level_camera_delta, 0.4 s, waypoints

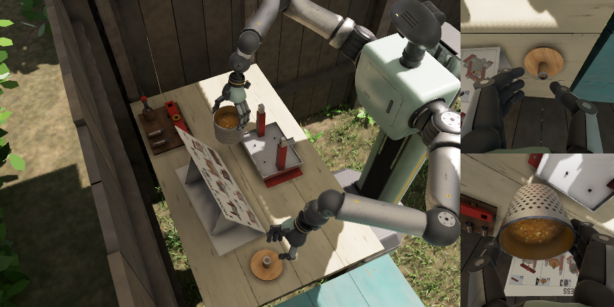R -46 1159 1013, -20 94 -28, 82 0 -57, 113, tips 0 -67 146, 23 60 147, 0 63 147, -23 60 147. L 116 1254 525, -42 91 -6, 29 7 -96, 43, tips 0 31 145, 23 -30 147, 0 -30 147, -23 -30 147. Base. Camera 1366, -3 81 59, 100 4 0

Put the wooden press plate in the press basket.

R575446444500474500485t500539502i500476501m500476502r500477501 L495519489492503501501t500500500i500500500m500500500r500500500 B500500500
